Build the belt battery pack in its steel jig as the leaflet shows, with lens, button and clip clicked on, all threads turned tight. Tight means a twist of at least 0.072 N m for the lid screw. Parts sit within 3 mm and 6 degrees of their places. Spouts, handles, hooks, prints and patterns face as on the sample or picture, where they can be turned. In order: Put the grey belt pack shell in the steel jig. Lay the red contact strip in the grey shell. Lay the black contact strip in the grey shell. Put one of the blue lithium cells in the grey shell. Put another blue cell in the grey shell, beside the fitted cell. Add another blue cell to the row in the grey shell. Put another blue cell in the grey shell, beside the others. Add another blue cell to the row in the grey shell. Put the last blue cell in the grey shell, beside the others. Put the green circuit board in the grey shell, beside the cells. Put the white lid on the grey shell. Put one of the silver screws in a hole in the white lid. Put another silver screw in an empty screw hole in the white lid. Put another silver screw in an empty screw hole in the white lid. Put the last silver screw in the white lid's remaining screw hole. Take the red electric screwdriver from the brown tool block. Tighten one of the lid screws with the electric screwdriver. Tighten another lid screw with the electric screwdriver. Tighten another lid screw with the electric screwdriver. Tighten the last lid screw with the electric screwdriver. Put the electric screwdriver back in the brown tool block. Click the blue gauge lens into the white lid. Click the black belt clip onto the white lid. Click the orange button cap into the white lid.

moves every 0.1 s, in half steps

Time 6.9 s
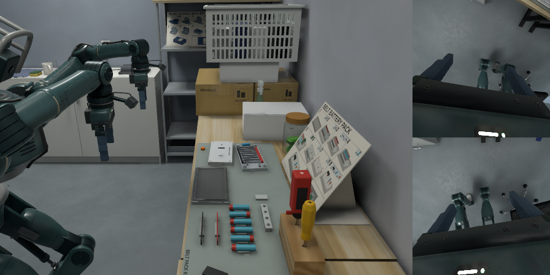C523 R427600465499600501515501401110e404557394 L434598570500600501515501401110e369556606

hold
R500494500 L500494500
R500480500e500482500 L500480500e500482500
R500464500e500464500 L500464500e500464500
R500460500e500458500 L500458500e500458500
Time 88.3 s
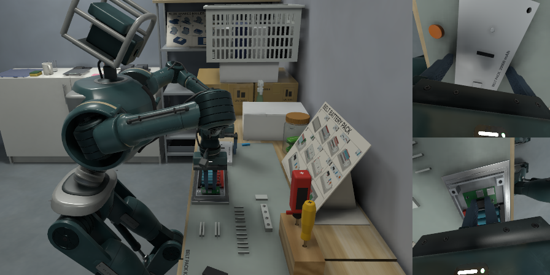C523 R499653501499600504400499501015e503561434 L512658583500600500600500494110e459579631

hold
R500500500500500500510 L500500500500500500481
R500500500500500500505
hold
hold
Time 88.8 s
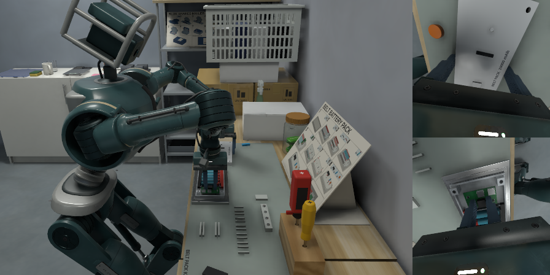C523 R499653501499600504400499501020e503561434 L512658583500600500600500494098e459579631

hold
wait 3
R500490500 L500488500
R504478498500498500500 L501474498500502500500
R517468490500486500500 L501458496500516500500
R536468481500470500496 L500448490500534500500
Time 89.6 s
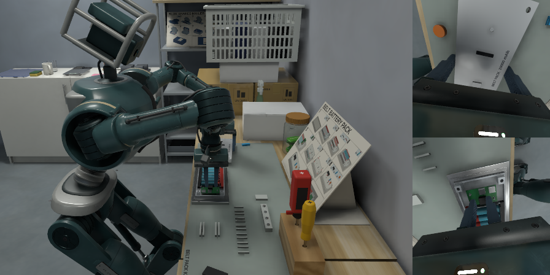C523 R501649500499600504400499496020e502559431 L512653583500600500599500488098e458578631

R559478468498444499500 L496450470500560500500
R576490458497422500500 L493462448499582502500
R586498455497412500500 L490478434499592502500
R586502455498410499500 L489492429498592499500e549482476
R583500456498410499500 L488498428498594499500e551480473
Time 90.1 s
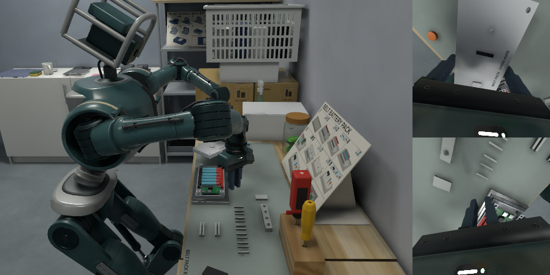C523 R519646491498600502420500439016e502564421 L510644571500600500571501430098e465574628

R586500455498408499500 L486498426500594500500e556482466
R583508456500410497500 L488500428499592502500e556488466
R578514460500416497500 L488498428497594500500e557490457
R550524474498440499500 L488500428498594499500e557490454
R520530489498468499500 L489500429498594499500e556494449
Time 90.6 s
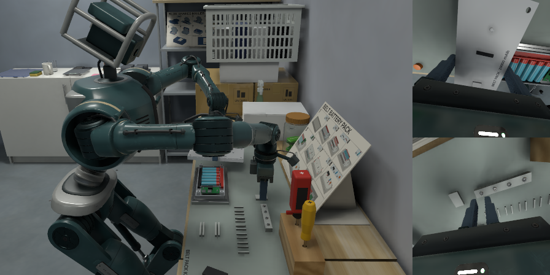C523 R542649479499600501492501400016e502571419 L506644548500600501480500402098e481571617

R506520499500486497500 L489498429499594502500e555492446
L487500429500592500500e552494444
R500500500 L489500429498592499500e550494437
L490498427498594499500
L489500426500594500500
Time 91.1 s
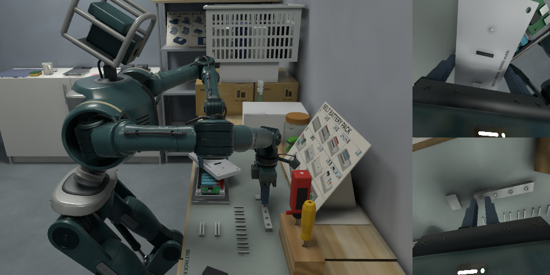C523 R542652479500600500499500400016e502573419 L503644528500600501410500456098e496569600

L488504430500586500500
L491510447498558499500
L494514467497528500500
L497510483499510502500
L499502494500502500500
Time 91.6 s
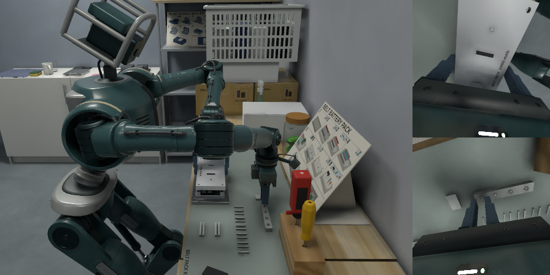C523 R542652479500600500498500400016e502573419 L501646516500600501400500501098e503571588

hold
hold
L500506500
L500510500e501498498
L500512500
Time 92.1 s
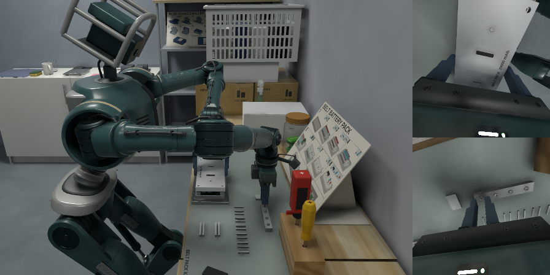C523 R542652479500600500498500400016e502573419 L501648515500600501400500501098e503571587

L500508500
L500504500
hold
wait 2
L501502498
hold
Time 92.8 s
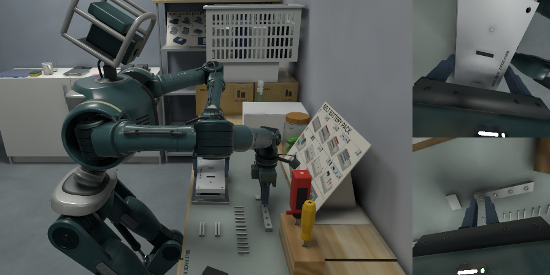C523 R542652479500600500498500400016e502573419 L501649515499600500400499501098e503572587

hold
L498500499
hold
hold
hold
L500500497
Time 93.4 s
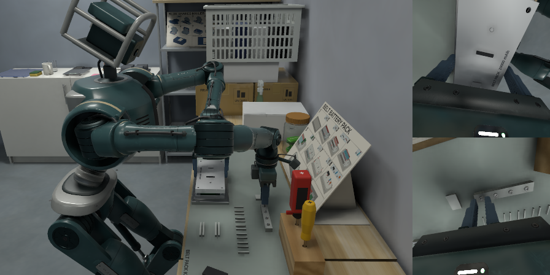C523 R542652479500600500498500400016e502573419 L501649515500600501400500501098e503572587

hold
hold
L500504497
L500510497
L500514497
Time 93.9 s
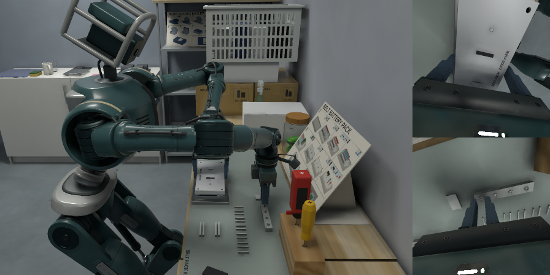C523 R542652479500600500498500400016e502573419 L500650515500600501400500502098e504572586

L500512497
hold
hold
hold
R500508500
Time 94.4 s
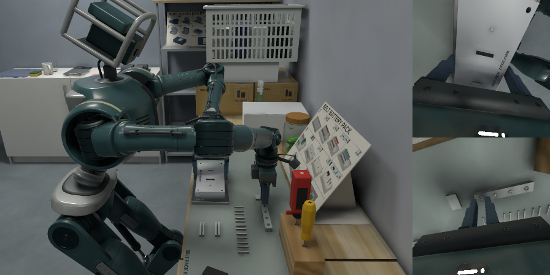C523 R542652479500600500498500400016e502573419 L500651515500600501400500502098e504573586

R500516500
R501520498
R501520498498500499500
R498514499
hold
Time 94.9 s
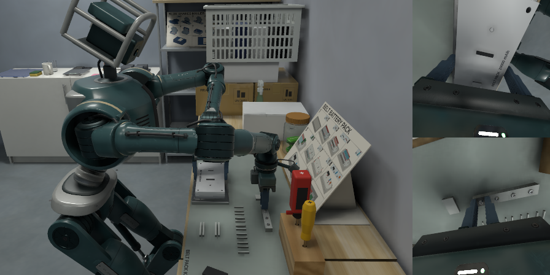C523 R542656479500600500498500400016e503575420 L500651515500600501400500502098e504573586

R500500500
R500500500500500500490 L498504499499500502510
L498504499499500502508
hold
hold
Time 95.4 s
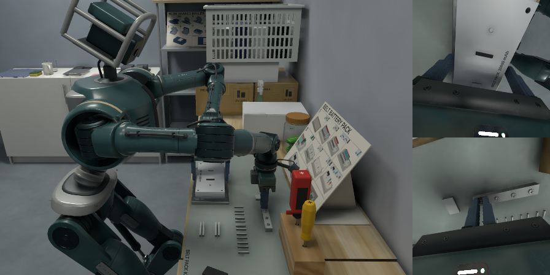C523 R542656479500600500498500400008e503575420 L500652515500600501400500502106e504574586

hold
hold
R500488500 L503486500
R500472500 L503472502500498500500
R499454502 L508458520500488500500
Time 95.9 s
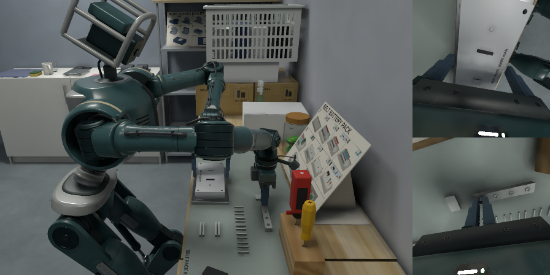C523 R542652479500600500498500400008e503573419 L501648515500600501400500500106e503572587

R494442508 L517454542500474500460
R475438531 L530468568500462500460
R456446555 L541486591500452500460e448490583
R442470572e505472535 L544498600500448500460
R436492577502500501500e508480545 L543500599500448500460
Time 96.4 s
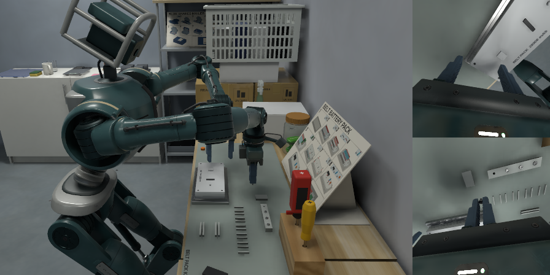C523 R532639492500600500499500400008e502565423 L511642537500600500408500460070e492569606

R432500582 L543500602503446500460
R432500582 L545500603503446500460
R432500582 L546502601500448500468
R432500582 L544502600500448500500
R432502582 L544502600503448500500
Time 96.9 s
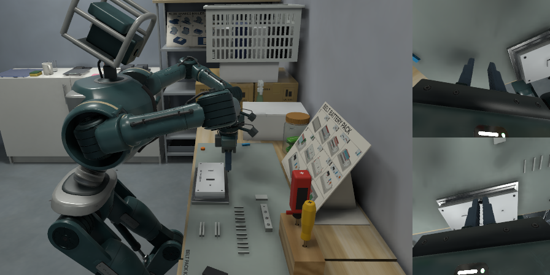C523 R513639514500600500498500400008e505563440 L523642565500600500440500420025e476572621

R432500582 L544500600503448500500e463502525
R433500580 L544500600501448498500e470500518
R433500580501500498500 L546500601501446498500
R435504581 L546502601500448500500
R440510575e482504578 L543504599502448501500
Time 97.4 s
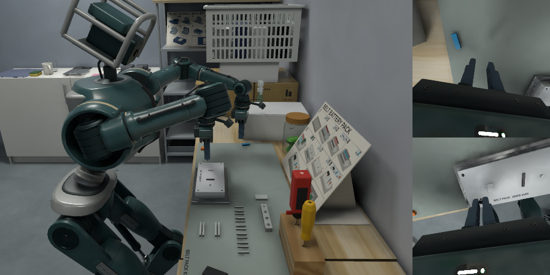C523 R494640536500600500498500400008e502563462 L536642593500600499486499401024e469574626

R456522552502500501500e485506556 L538522591503448500500
R480528525e493510527 L534542576501452498500
R494520508e500512507 L520552544501464498500
L506546512501480498500
R498500499 L500526500501492498500
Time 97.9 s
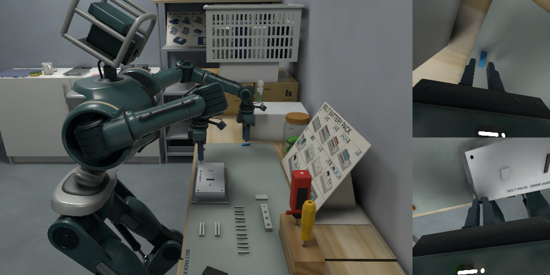C523 R489644542500600500498500400008e500566470 L541653606500600500520500402024e471577625

hold
hold
hold
R500502500
R498506499
R498510496
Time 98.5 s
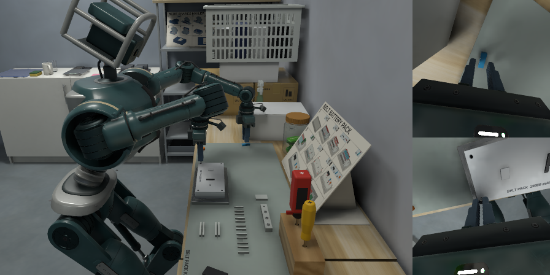C523 R489645541500600501498501400008e501566470 L541653606501600500520500402024e471578625

R498510496
R500508500
R500508500
R500508500
R500508500
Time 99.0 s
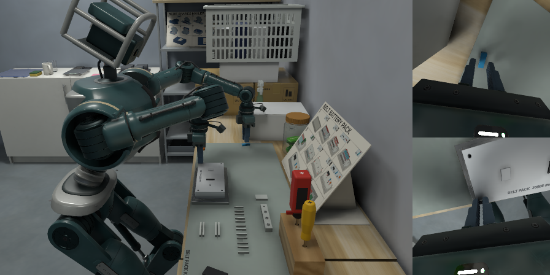C523 R489648541500600501498501400009e501567470 L541653606501600500520500402024e471578625

R500508500
hold
R500500500
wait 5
R501500498500500500508
hold
hold
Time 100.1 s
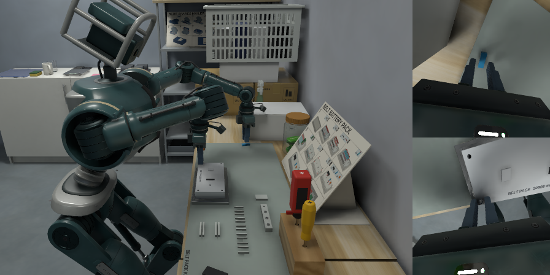C523 R489648541500600501498501400016e501567470 L541653606501600500520500402024e471578625

hold
hold
hold
R500488500
R503476495
R519476474
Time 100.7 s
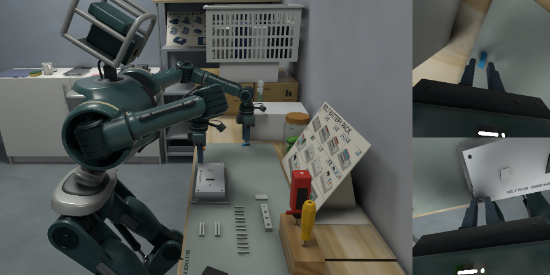C523 R489645541500600501498501400016e501566469 L541653606501600500520500402024e471578625

R535480451
R550488433
R560496422
R562500416
R562500416499500502500
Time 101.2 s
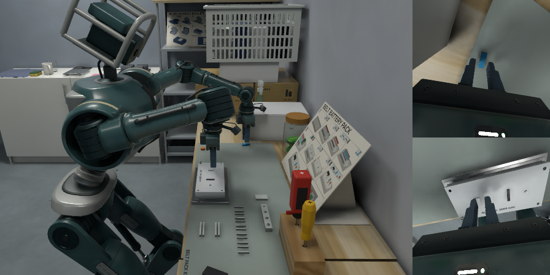C523 R502643525500600501498501400016e505564450 L541653606501600500520500402024e471578625

R562500416
R562500416
R563500415
R562500416e490500434
R561500418e488502440
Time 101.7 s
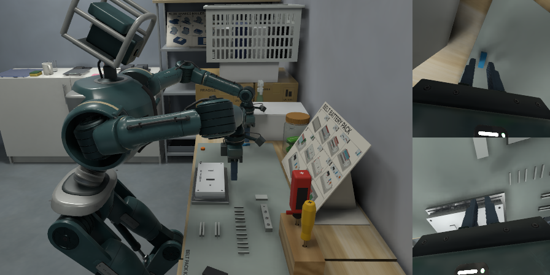C523 R521643499499600501498501400016e503565428 L541653606501600500520500402024e471578625

R562500419e486504444
R563500417e485506448
R562502416
R558516421499500502500
R551530431
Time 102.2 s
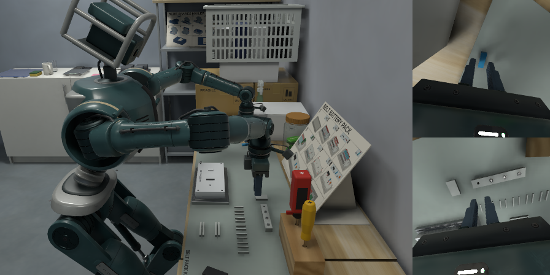C523 R538644477499600501498501400016e500568415 L541653606501600500520500402024e471578625

R533538457
R512538484
R501526498
hold
hold
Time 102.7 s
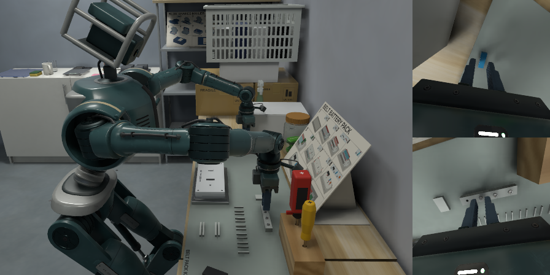C523 R542651471499600501498501400016e500572413 L541653606501600500520500402024e471578625

hold
hold
R500508500498500499500
R500518500
R500522500
R500518500
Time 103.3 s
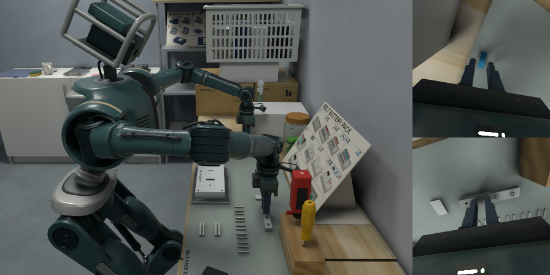C523 R542655471500600500498500400016e500574414 L541653606501600500520500402024e471578625

R500510500
hold
hold
R500500500500500500490
hold
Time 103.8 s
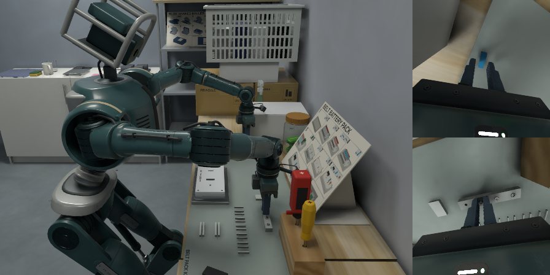C523 R542656471500600500498500400008e501575414 L541653606501600500520500402024e471578625

hold
hold
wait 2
R500488500
R499474502
R499456502
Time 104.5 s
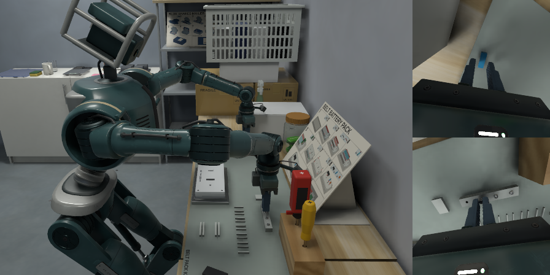C523 R542652471500600500498500400008e500573413 L541653606501600500520500402024e471578625

R497444508e496466502
R485440531
R474444558
R464466578
R460488587
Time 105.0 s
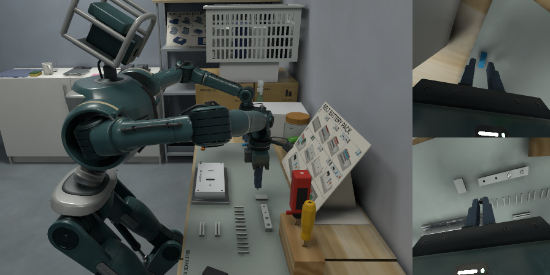C523 R536639485500600500498500400008e501565419 L541653606501600500520500402024e471578625

R458500590
R458502593
R458502593e511492571
R458500590
R458498590
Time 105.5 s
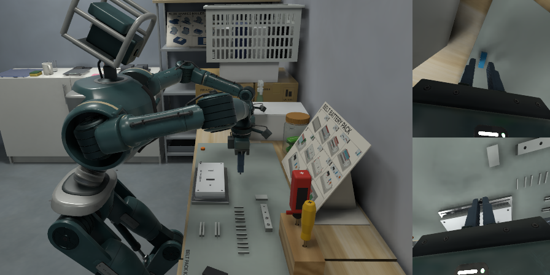C523 R524639510499600500498500400008e505564438 L541653606501600500520500402024e471578625

R458500593503500500500
R458500593
R458502590
R457504592
R463510584
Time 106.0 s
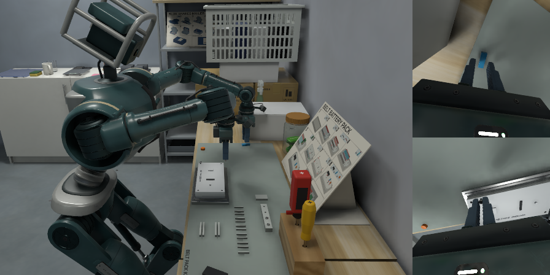C523 R512640536499600500498500400008e503566460 L541653606501600500520500402024e471578625

R475520556
R487528525
R497520508
hold
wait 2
R498502499
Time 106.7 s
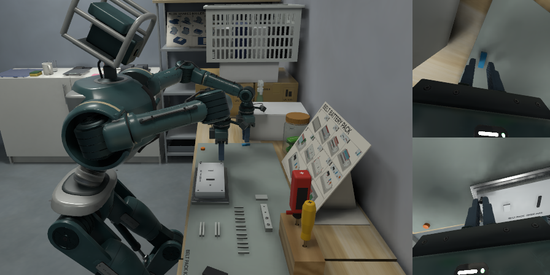C523 R509644541499600501498501400008e502570468 L541653606501600500520500402024e471578625

R498506499
R498508499
R498508499
R500508500
R500508500
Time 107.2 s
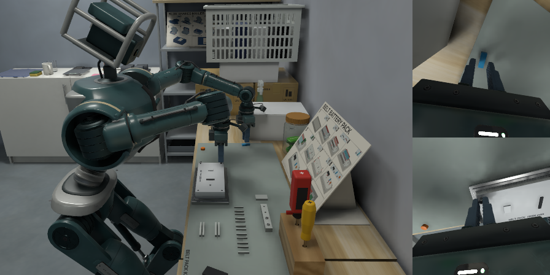C523 R509646541499600501498501400008e502571468 L541653606501600500520500402024e471578625

R500508500
R500508500
R500506500
R500504500
R500500500
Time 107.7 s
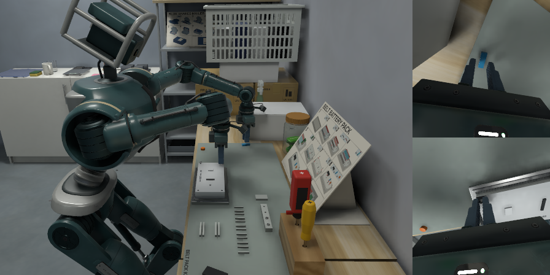C523 R509648541499600501498501400008e502572468 L541653606501600500520500402024e471578625

hold
hold
hold
hold
hold
R500500500500500500508
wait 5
R501488498
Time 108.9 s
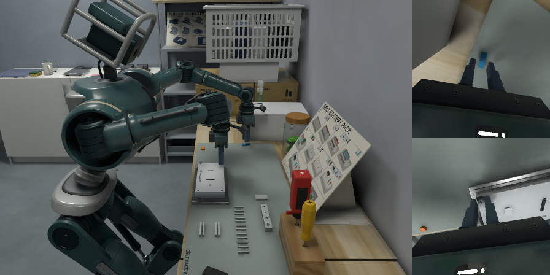C523 R509648541499600501498501400016e502572468 L541653606501600500520500402024e471578625

R502478494
R511476471
R523480447
R532488427
R536496411
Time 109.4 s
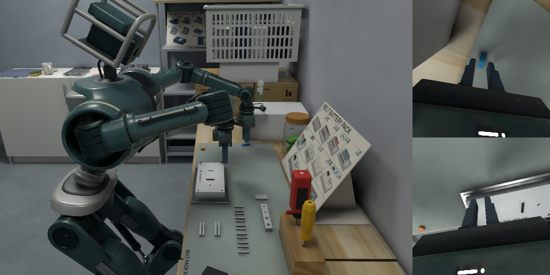C523 R512643533499600501498501400016e504568458 L541653606501600500520500402024e471578625

R540500406
R540500406
R539500407
R538500409499500502500
R538500405e489492426
